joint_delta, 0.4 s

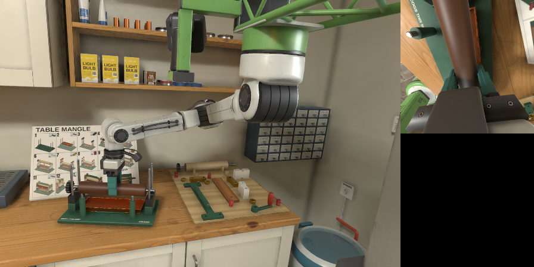R joints 0 75 -102 105 73 -82 30, 684 376 993, -1 0 -100, 98 -22 -1, 43. Torso joints 573. Base. Camera -210 300 1423, 94 -25 -23, -24 -97 6

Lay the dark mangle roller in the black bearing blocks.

R502487489496479511497488 B500500500
